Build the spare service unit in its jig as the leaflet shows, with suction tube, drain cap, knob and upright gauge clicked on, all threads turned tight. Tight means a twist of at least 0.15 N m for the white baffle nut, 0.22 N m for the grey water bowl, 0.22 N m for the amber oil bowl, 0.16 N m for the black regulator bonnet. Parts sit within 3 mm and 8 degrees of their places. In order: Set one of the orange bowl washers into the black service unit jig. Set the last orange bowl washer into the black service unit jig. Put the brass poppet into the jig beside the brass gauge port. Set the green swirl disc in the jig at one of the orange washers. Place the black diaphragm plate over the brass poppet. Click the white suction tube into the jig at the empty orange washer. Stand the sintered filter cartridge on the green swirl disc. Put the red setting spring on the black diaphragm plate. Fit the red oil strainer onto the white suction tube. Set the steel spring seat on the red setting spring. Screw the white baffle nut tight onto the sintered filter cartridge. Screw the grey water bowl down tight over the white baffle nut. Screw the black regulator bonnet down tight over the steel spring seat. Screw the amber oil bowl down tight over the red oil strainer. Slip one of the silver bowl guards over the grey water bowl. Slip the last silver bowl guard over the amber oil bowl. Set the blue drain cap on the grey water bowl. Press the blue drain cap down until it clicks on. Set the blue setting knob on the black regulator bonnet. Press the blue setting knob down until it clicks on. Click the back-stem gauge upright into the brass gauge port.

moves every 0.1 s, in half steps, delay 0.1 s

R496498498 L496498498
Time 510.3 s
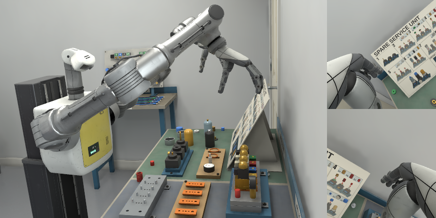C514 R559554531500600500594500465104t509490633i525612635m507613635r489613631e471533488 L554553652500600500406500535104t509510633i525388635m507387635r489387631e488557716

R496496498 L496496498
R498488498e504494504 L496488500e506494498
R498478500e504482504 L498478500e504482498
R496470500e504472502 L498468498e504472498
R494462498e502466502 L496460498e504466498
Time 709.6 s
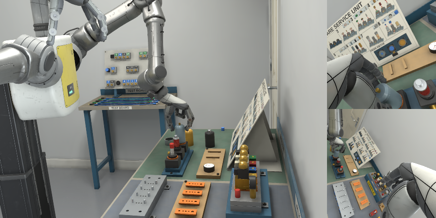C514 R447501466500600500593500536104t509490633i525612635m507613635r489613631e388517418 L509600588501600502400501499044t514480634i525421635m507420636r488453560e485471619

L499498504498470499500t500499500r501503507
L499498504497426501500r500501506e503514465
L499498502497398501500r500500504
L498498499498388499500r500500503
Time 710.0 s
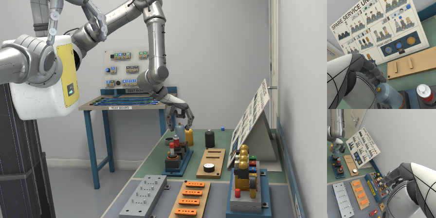C514 R447501466500600500593500536104t509490633i525612635m507613635r489613631e388517418 L509600588500600500406500465044t514479634i525420635m507419636r489456569e485473615

L497500501500386500500
L497500503499386502500
L497500503499388502500e519552501
L497500503499388502500
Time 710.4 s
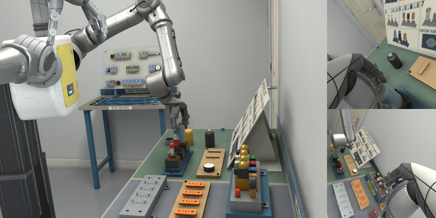C514 R447501466500600500593500536104t509490633i525612635m507613635r489613631e388517418 L509600588500600500472500404044t514479634i525420635m507419636r489456571e489483613

L497498501500388500500
L497498501500388500500
L497500501499386502500e517550539
L499500504499386502500
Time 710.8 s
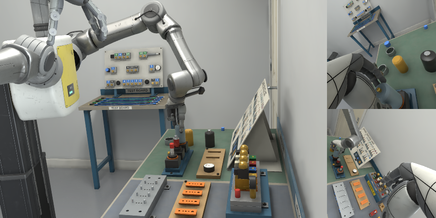C514 R447501466500600500593500536104t509490633i525612635m507613635r489613631e388517418 L509600588501600500543500410044t514479634i525420635m507419636r489456571e493493619

L499500504498386499500e515554572
L499500504498388499500
L498498506497388501500
L497498503498386499500
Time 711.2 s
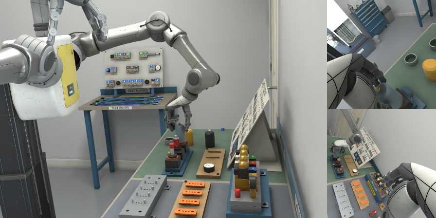C514 R447501466500600500593500536104t509490633i525612635m507613635r489613631e388517418 L509600588500600500595500470044t514479634i525420635m507419636r489456571e495501636

L497500503498386499500
L497498503498386499500
L499498504497386501500
L499498504497386501500e468488595
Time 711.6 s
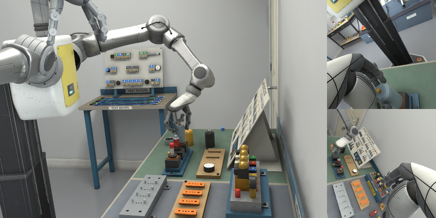C514 R447501466500600500593500536104t509490633i525612635m507613635r489613631e388517418 L508600588500600501586499550044t514479634i525420635m507419636r489456571e491502656

L499498504498386499500
L497498501499386497500
L497496501497386497500
L497496501497386497500
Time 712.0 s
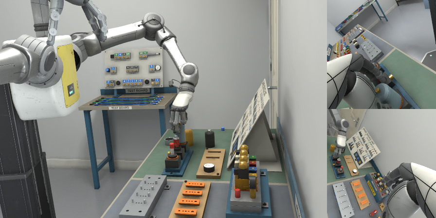C514 R447501466500600500593500536104t509490633i525612635m507613635r489613631e388517418 L509601588500600501521499598044t514479634i525420635m507419636r489456571e484496671

L497498501498386499500
L499498502498388499500
L499498502499386497500e509486478
L499498502501386496500e517524485
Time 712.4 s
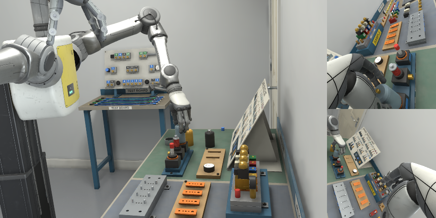C514 R447501466500600500593500536104t509490633i525612635m507613635r489613631e388517418 L509600587499600499442500581044t514479634i525420635m507419636r489456571e482490670

L496498505503388499500e523554479
L495500509503388499500
L495500507503394497500
L496500500503408497500e535520421
